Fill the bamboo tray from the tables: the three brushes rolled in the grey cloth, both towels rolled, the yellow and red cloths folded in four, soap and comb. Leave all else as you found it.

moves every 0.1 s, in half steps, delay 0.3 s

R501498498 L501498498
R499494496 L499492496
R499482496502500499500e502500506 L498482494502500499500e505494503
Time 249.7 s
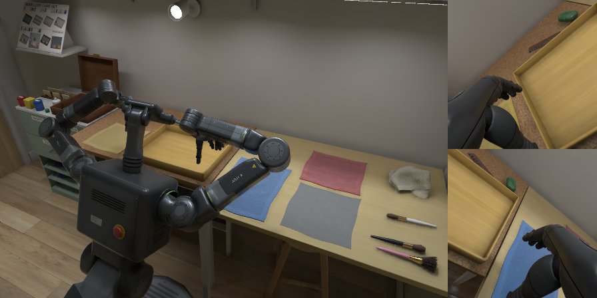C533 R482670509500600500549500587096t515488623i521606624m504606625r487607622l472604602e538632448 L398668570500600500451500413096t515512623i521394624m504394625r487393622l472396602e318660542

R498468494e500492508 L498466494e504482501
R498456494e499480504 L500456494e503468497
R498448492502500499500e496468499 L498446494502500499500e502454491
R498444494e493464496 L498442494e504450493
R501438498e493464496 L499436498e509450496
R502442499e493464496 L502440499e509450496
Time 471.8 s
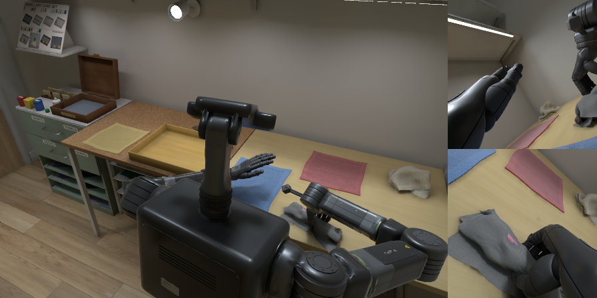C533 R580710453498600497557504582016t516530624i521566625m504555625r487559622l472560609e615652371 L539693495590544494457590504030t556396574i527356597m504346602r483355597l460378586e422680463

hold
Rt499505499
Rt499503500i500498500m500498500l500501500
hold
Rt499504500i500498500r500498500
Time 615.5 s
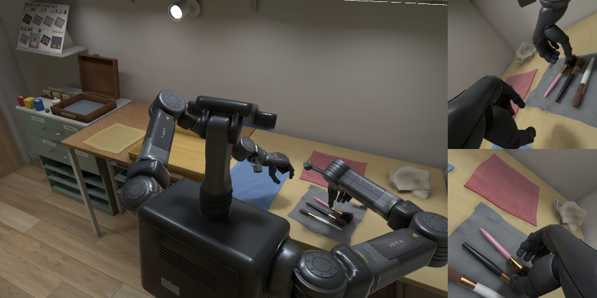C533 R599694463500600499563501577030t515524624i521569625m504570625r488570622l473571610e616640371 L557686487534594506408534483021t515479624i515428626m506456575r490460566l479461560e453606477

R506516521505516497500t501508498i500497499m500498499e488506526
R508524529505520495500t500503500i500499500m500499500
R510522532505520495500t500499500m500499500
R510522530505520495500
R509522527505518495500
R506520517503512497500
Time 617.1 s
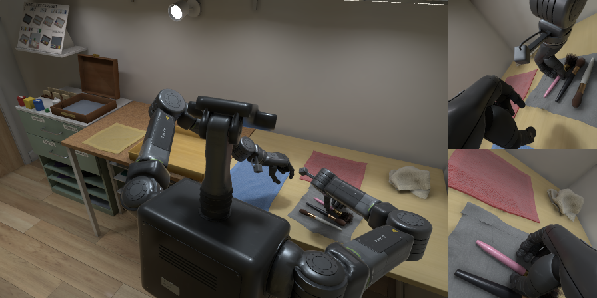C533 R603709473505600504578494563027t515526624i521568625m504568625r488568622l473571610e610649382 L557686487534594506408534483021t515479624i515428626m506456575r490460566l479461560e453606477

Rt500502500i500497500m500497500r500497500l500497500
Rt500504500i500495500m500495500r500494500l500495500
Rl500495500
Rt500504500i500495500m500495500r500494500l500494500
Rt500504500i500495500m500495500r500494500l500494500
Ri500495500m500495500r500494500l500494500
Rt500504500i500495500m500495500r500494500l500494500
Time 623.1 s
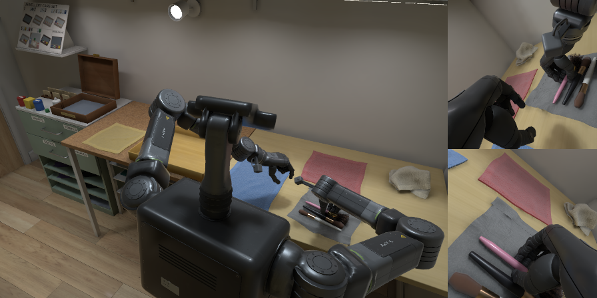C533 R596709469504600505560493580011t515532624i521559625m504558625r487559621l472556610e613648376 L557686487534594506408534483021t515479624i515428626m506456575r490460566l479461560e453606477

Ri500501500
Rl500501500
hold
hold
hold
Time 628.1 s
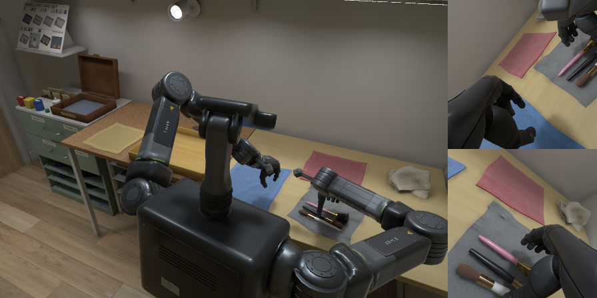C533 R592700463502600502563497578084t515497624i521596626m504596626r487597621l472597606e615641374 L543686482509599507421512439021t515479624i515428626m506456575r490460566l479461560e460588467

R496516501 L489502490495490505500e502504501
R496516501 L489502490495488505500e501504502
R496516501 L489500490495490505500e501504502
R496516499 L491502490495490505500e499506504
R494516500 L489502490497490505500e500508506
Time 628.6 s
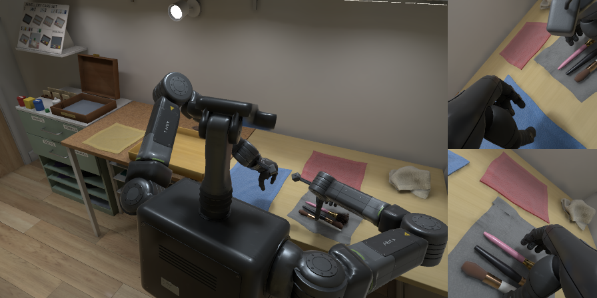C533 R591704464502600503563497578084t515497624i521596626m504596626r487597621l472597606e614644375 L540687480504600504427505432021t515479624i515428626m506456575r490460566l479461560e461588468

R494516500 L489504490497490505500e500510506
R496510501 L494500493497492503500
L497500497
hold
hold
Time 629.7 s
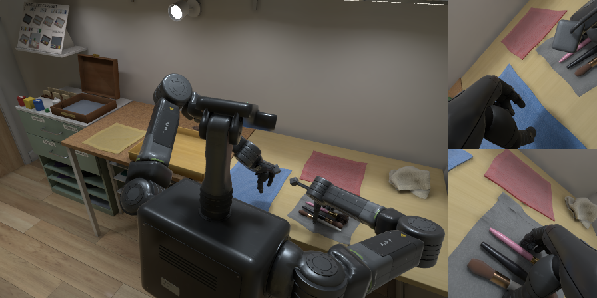C533 R591709465502600503563497578075t515502625i521592626m504591626r487592621l472596607e613647376 L538688478499600500434500425021t515479624i515428626m506456575r490460566l479461560e461590469

R503498503t500503500i500496500m500496500r500496500l500494500
R503498503t500503500i500496500l500496500
R503498503t500501500i500499500
R503498503t500506499i500497499m500497499
R503498505t499500500i500499500m500499500
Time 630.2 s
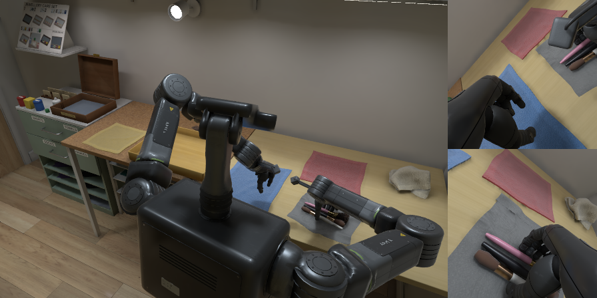C533 R592709466502600503563497578055t515511624i521582626m504581626r487581622l472584609e613647377 L538688478499600500434499425021t515479624i515428626m506456575r490460566l479461560e461590469

R503498505t500504500i500496500m500498500
R503496503t500499500i500500501m500501500
Ri500501500
Rt500499500i500501500
R499498498
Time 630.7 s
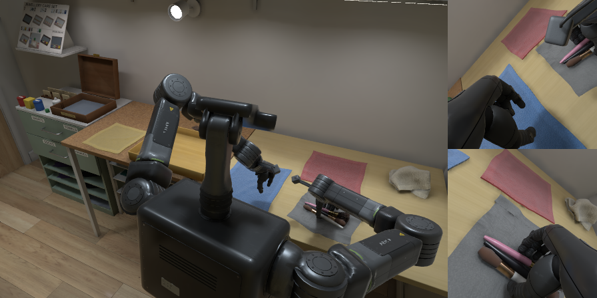C533 R593709467502600503563497578048t515515624i521578626m504578625r487580622l472582609e613647377 L538688478499600500434499425021t515479624i515428626m506456575r490460566l479461560e461590469

hold
hold
Lt500501500i500498500
Lt500508501i501490501m500500508r500501505l500500501
Lt500520502i501479501m498487533r499499525l501503513
Lt500528500i502472499m497459548r496473550l499491538
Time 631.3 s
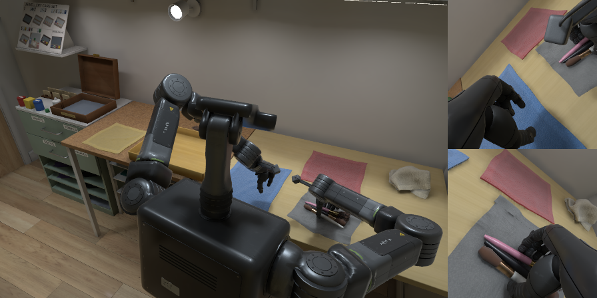C533 R593709467502600503563497578050t515514624i521579626m504579625r487580622l472582609e613647377 L538688478499600500434499425021t515479624i515428626m506456575r490460566l479461560e461590469

Lt500526497i506477497m498445541r496442550l494459547
Lt500516497i505486497m500454519r498441531l491437531
Lm501471503r501463508l494447508
Lm500487499r501483498l499472495
Lr500490498l500488494
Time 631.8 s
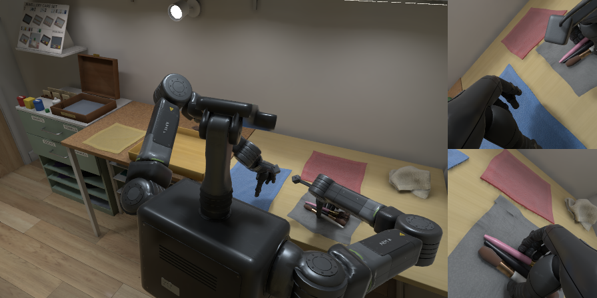C533 R593709467502600503563497578050t515514624i521579626m504579625r487580622l472582609e613647377 L538688478499600500434499425087t515507624i519398625m503414625r486424622l476441606e461590469

R500492500t500495500i500505500m500505500r500505500l500504500 L499498498t500495501i500505500m500508499r500501498l501508503
R500484500 L501498498t500489501i500511500m500512500r500510499e498510507
R499474498r500504500l500504500 L503498495t500485501i500510500m500512500l500511504e495516512
R498472499 L505498495t500487500i500506498m500512500r500511500e495516512
R498472499 L505498495t500489500i500507499m500506500r500506500l499500499e497518511
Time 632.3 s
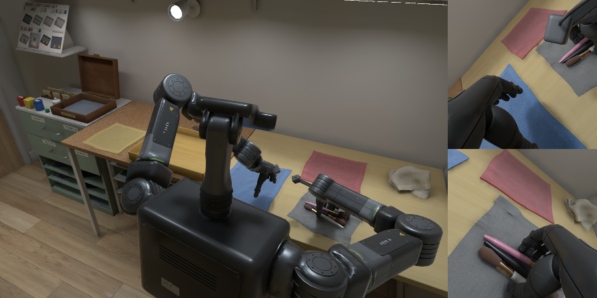C533 R593708468502600503563497578057t515511624i521583626m504583625r487584622l472585609e613646377 L538688478499600500434499425090t515507624i521402627m504402625r488401622l473409609e460590469

R498474499 L505498497t500494500i500505500m500505500r500505500l499498499e497520511
R499472498 L503498497t500496500i500506500m500504500r500505500e494516510
R499472498 L503498495t500496500i500502500m500502500r500504500e496516509
R501476489499498502500 L510500491t500499500i500502500m500502500r500502500l499495498e501522512
R505484472499494504500 L523504484496502499500t500496500i500502500m500501500r500501500l499497498e508530514
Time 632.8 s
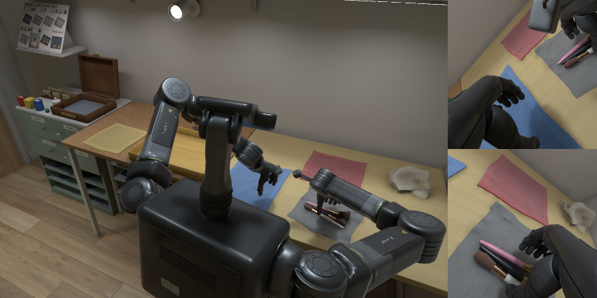C533 R593702467502600503563497578060t515509624i521584626m504584625r487585622l472587609e613644377 L540688477499600500434500425065t515492624i520413625m504412625r488412621l473416611e459594471

R509494456498490507500 L531512477491502498500t500501500e513540517
R512498451498488509500 L537514474491502498500l499497499e517548518
R510496452497488511500 L537512476491500498500i501500500e524540512
R510496452497490511500 L535512476491500498500e530526505
R510496452496490509500 L533512477491500498500e532522502
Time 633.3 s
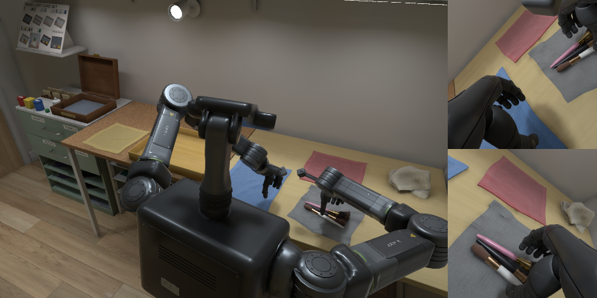C533 R594699462499600502559500580060t515509624i521584626m504584625r487585622l472587609e616641372 L544690474500600496433497426059t515489624i520416625m504415625r488415621l473417611e460600474

R508498452496488509500 L533512475491502498500e533518500
R508498452496488509500 L535512476491502498500
R510498452498488509500 L535512476491502498500
R511496454498490509500 L535512476491500498500
R510496452496490509500 L533512477491500498500
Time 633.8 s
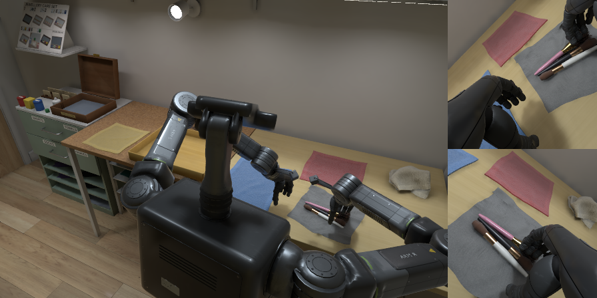C533 R596699449489599498550507586060t515509624i521584626m504584625r487585622l472587609e621640356 L554694467501599488433491427060t515491624i521416625m504415625r488415621l473417611e469608475

R508496452497488511500 L533512475491502498500
R508496452497488511500 L533512477493502498500
R507500463498490507500 L528514480493500498500e531512492
R501508479 L515514488e519508495
R498514492 L503516495
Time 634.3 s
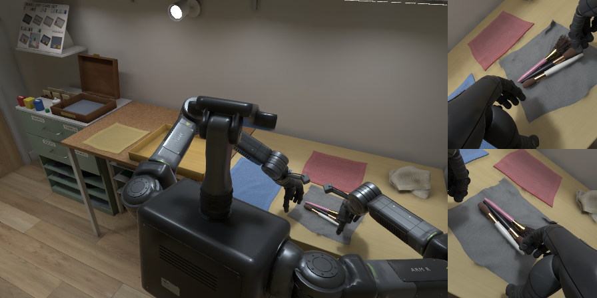C533 R599698438482598495542512590060t515509624i521584626m504584625r487585622l472587609e623640345 L562697461501598481432487428060t515491624i521416625m504415625r488415621l473417611e475612475

R495516497e499500504 L498516499
R496516499 L499518498
R498516499 L501516498e507522502
R497518497 L501516498e502530506
R497518497 L501516498e502532506
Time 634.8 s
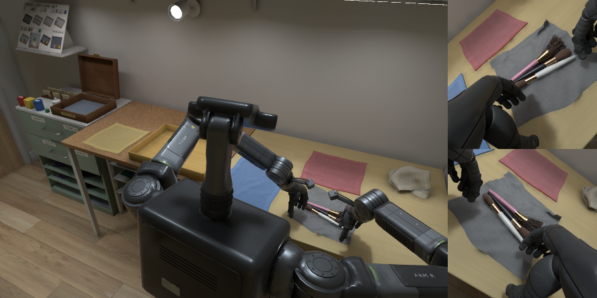C533 R599701434480598494538514591060t515509624i521584626m504584625r487585622l472587609e623640339 L566701459502598479432486428060t515491624i521416625m504415625r488415621l473417611e480615474

R498516499 L501516498e503526503
R498516499 L499518496e503524503
R495516497 L499516498e504518501
R495516497 L501518496
R496510499500500500500 L501510498
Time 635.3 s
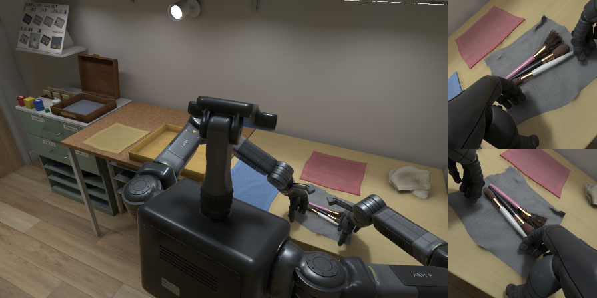C533 R599706434480598494539514591060t515509624i521584626m504584625r487585622l472587609e623641340 L567706458502598479432486428060t515491624i521416625m504415625r488415621l473417611e480621475

R498506499
hold
Rm500501501
L498502499
Lm500500501
Rm500502501
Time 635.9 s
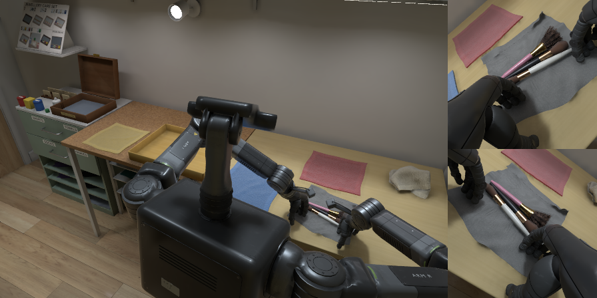C533 R599709434480598494539513591059t515509624i521584626m504583625r487585622l472587609e623643340 L567709458502598479432486428060t515491624i521416625m504416625r488415621l473417611e481624475

R497504497
R494504493 L492502492
R491504488499498502500m500503502 L486502487500498500500m500499501
R488504485 L483504482
R485504483498496501500 L482504480498496501500
R485506483 L482504478
R485508483496496501500m499499501 L482504478m499502500
R487506483 L482504480499498502500
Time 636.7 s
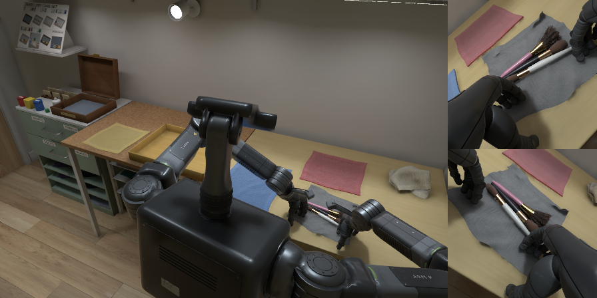C533 R598708432480598495538512592061t515509624i521584626m504586626r487585622l472587609e623643338 L565709456503598480432488427061t515491624i521416625m504414625r488415621l473417611e481624475

R487506481497498503500m499498500 L482504480499496502500m499503500e502496499
R487508481497498503500m500497500 L482504480e500496500
R487508481 L484502477496496501500m500503501e500498500
R485506483496496501500m500497501 L482502480
R485506483 L482502480
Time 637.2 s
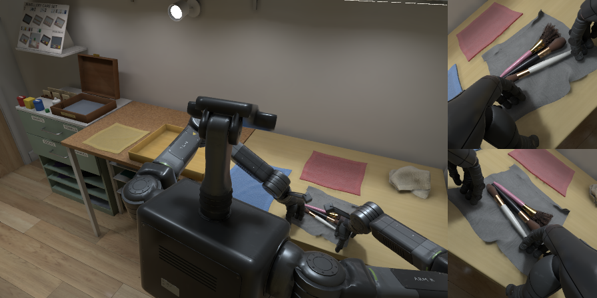C533 R595708429481598495536512593061t515509624i521584626m503587626r487585622l472587609e623643336 L562709452503598480434488426061t515491624i521416625m504414625r488415621l473417611e480623475

R487506483496496501500m500498501 L482504480498498501500
R487506483 L482504480498496501500
R487506483497498503500 L482504480
R487506483497498503500 L482504480499496502500m500502500
R487506483496496501500 L482504480
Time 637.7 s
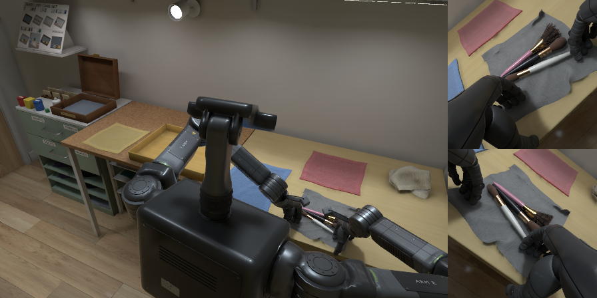C533 R593709426481598494533512594060t515509624i521584626m504584625r487585622l472587609e623643334 L559709448504598480436487424060t515491624i521416625m504416626r488415621l473417611e480623475

R485506483m501499501 L482504478
R485506483496498501500 L482502478496498501500
R485506483497498503500 L482502480496496501500e505500497
R487504483497496503500m500500501 L484502479
R487504483 L484502479498496501500
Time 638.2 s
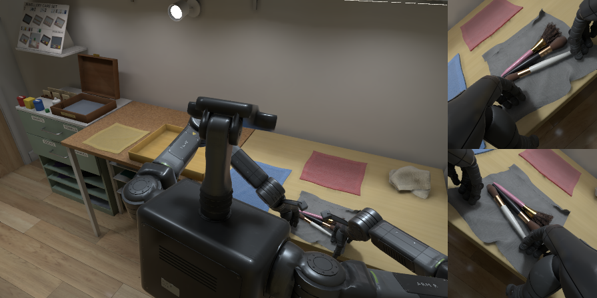C533 R590709423481598493531512594060t515509624i521584626m504584625r487585622l472587609e623643331 L556709443504598480438487423060t515491624i521416625m504416625r488415621l473417611e480624475

R487506483496498501500m499501500 L482502480
R485506483498498501500 L482502480m500501501
R485506483498496501500 L482502480498498501500
R487504483m500500501 L482502480498496501500
R487504483496496501500 L482504480m499501500
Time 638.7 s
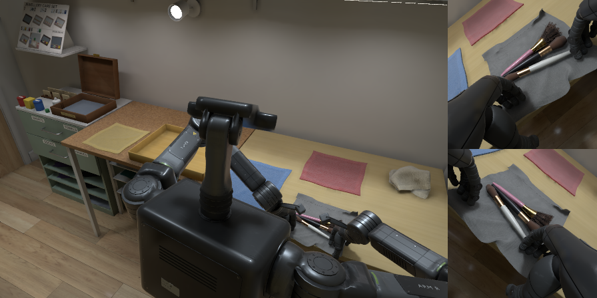C533 R588709420481598493529513595060t515509624i521584626m504584625r487585622l472587609e622642330 L553709439505598480440487421060t515491624i521416625m504416625r488415621l473417611e480623475

R487504483 L485504481499498502500
L488504485499498502500
hold
hold
hold
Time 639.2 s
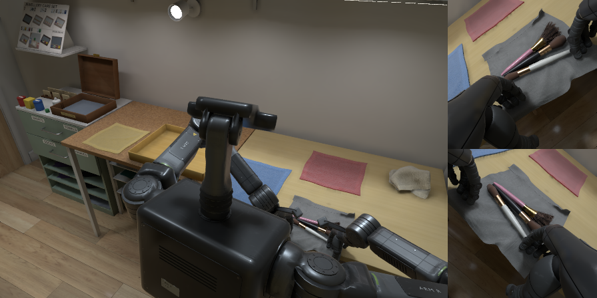C533 R586709417482598492526512596060t515509624i521584626m504585625r487585622l472587609e622642327 L549709435506598480442487420060t515491624i521416625m504416625r488415621l473416611e481624475

hold
hold
hold
Rm500499501
Lm500501501
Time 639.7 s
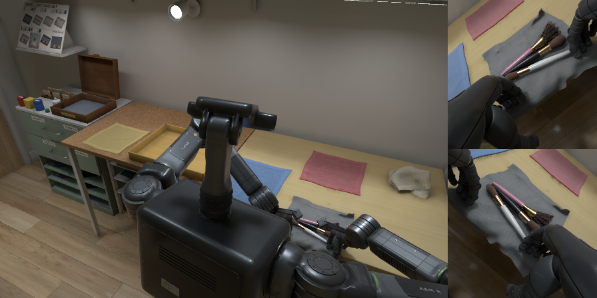C533 R586709417482598492526512596060t515509624i521584626m504585625r487585622l472587609e622642327 L549709435506598480442487419060t515491624i521416625m504415625r488415621l473416611e481624475

hold
Le484542510
Lm500502501e469580516
Rm500499501 Le463604516
Le465606507
L497504497e467604500
Lm500501500e471602491
Le473602482
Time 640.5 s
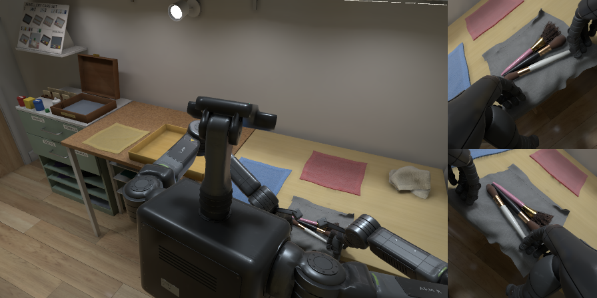C533 R586709417482598492526512596060t515509624i521584626m504584625r487585622l472587609e622642327 L549708435505598480442487419060t515491624i521416625m504416626r488415621l473416611e477636477

Le473602476
Le475600469
Le480596464
Rm499500501 Le485594456
Le487590450
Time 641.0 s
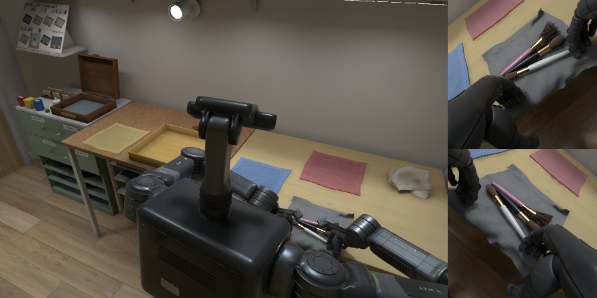C533 R586709417482598492526512596060t515509624i521584626m504584625r487585622l472587609e622642327 L549709434505598480442487419060t515491624i521416625m504416625r488415621l473416611e470665473

Le489586443
Le492582438
Le495578433
Rt500501500m500499501r500499500 Lt500499500i500501500l499496499e500572428
R497502497t500505500i500496500m500495500r500495500l500496500 L496498499m500501500r500505500l499498498e502550446
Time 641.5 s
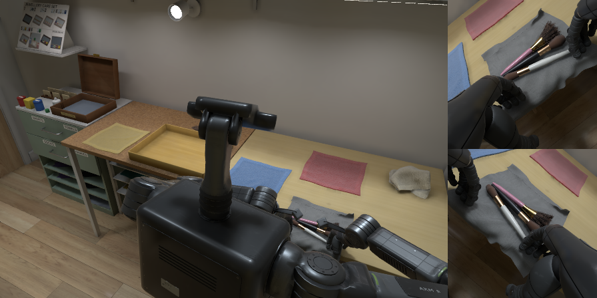C533 R586709417482598492526512596060t515509624i521584626m504584626r487585622l472587609e622642327 L549709434505598480442487419060t515491624i521416625m504416625r488415621l473416611e467686461

R497494497 L496490499t500495500i500503500r500507500l500504499e505518478
R500492500i500496500l500496500 L498488501t500490500i499505500m500503500e504494507
R502492508t500504500m500499500r500495500l500494500 L499488502t501487499i499507500m500504499l500504499e502484516
R505496513t500509499i500496499m500498499r500495500l500494500 Lt501489499i500507500m500505500r500503500l500503500e500484516
R506498515t500501500i500499500m501500500r500501500l500500499 Lt500501500i500501500m500501500r499500500l499500500e500484516
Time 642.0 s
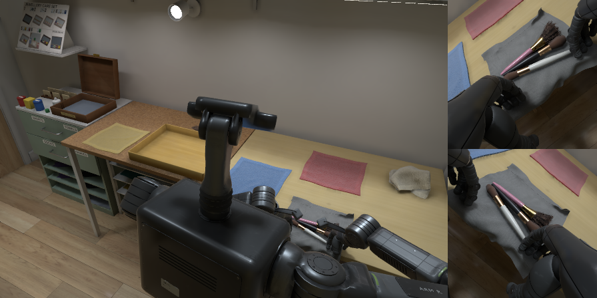C533 R585708416481598491526513596052t515513624i521581626m504580626r487581622l473583610e622642327 L549708434505598480442486419056t515488624i521418625m504417625r488420621l473418610e468694452

R506498515t500498500r500503500l500503500 L498496501t499507500i500498500m500500501r500498500l500497500
R504498514m500501500l500504500 Lt499508501l500497500
R505498513i500501500 L500496500i500498500
R505498513
R505496513 L498496501
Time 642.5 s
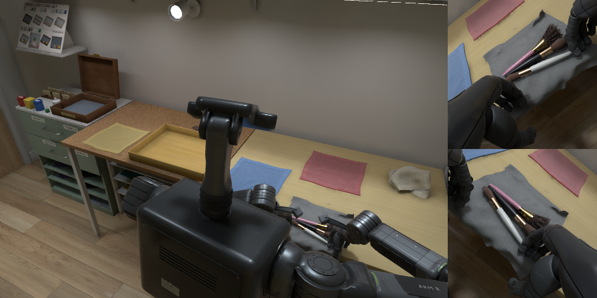C533 R587708420481598491526514596048t515516624i521579626m505579625r487579622l473581609e622642330 L549707435505598480442486419047t515483624i521422625m504420625r487422621l472419609e468692455

R505496513 L498496501
R502492508 L498490501e502492508
R498482501 L498484499e506484515
R496474493 L498476499e510482516
R494470491e502482491 L497476497
